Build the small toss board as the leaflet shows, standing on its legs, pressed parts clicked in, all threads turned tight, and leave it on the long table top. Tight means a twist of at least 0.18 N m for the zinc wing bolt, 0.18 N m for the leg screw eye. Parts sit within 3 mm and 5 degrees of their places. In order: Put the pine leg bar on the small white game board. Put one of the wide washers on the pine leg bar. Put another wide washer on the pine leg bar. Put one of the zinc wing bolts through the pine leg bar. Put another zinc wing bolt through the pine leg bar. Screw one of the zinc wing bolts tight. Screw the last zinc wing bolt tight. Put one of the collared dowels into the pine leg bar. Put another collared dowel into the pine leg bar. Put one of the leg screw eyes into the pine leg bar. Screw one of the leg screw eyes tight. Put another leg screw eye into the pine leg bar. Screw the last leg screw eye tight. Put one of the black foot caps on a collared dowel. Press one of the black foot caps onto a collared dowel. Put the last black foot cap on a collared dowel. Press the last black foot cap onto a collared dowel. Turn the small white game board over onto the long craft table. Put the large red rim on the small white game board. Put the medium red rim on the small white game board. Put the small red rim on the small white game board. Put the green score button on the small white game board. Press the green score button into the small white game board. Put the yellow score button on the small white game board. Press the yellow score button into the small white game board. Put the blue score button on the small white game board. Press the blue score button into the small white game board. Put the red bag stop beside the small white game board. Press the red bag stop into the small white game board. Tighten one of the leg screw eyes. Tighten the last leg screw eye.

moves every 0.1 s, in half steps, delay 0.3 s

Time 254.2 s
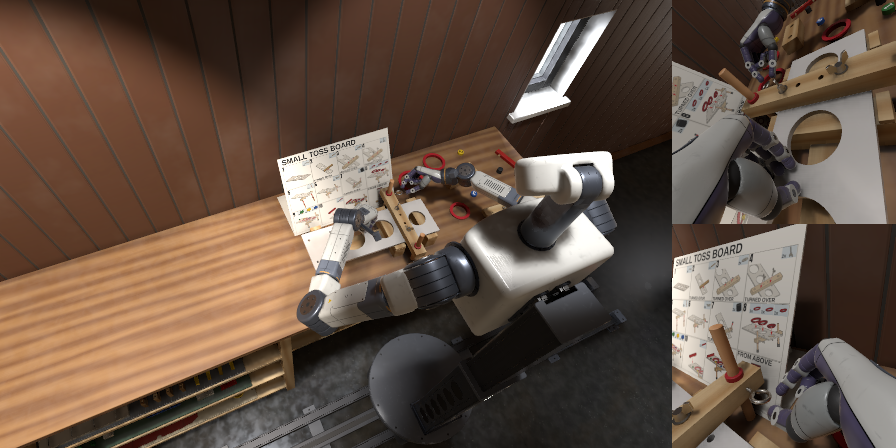C557 R586816505433565463437476573004t515533624i516560626m507544574r490540566l479539559e686775447 L547818461507599509442511420013t516467624i521439626m504439625r487438622l473436609e506769360

R484506498555448528500
R475506495535466520500
R466508489511488505500
R475510490478518486500
R489506498455542472500e552554430
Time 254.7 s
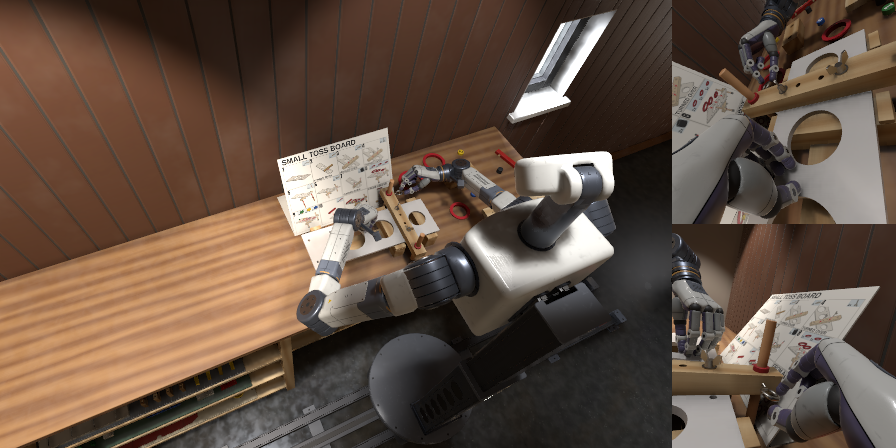C557 R584817504432564464428433517004t515533624i516560626m507544574r490540566l479539559e663773453 L547818461507599509442511420013t516467624i521439626m504439625r487438622l473436609e506769360

R499504503443556468500
R499504506443556468500
R499504506446554469500
R496504505450550471500t501500500i499500499 Lt497514502
R497504502451548473500t501501500e538502485
